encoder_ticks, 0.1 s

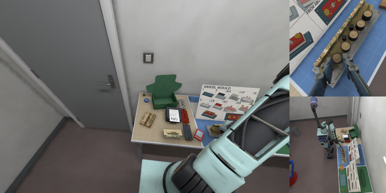R joints 47 39 -6 126 -28 -19 20, 365 -395 73, 39 -35 -85, -66 -75 0, 27. Torso joints 409. Base. Head 6 46. Camera 0 143 747, 69 7 -72, 10 -100 0
2582,2493,1976,3486,1732,1836,2271,27,409,0,0,2048,2113,2570

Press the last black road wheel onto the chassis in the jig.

2576,2511,1970,3481,1740,1824,2267,1,409,0,0,2048,2113,2569
